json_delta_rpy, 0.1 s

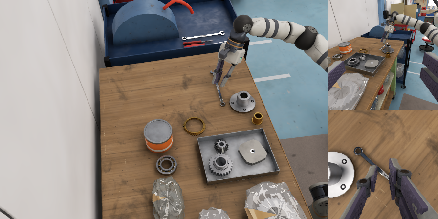R 532 -416 908, 36 29 -89, 65 -76 1, 20. L 292 158 1081, 38 -92 -12, -92 -38 -4, 120. Camera 814 398 1840, -4 -61 -79, -99 14 -6

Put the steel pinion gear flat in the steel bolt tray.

{"right": {"position": {"x": 0.8, "y": 0.7, "z": 0.6}, "rotation": {"roll": 2.1, "pitch": -2.8, "yaw": -5.2}, "grip": 0.14}}
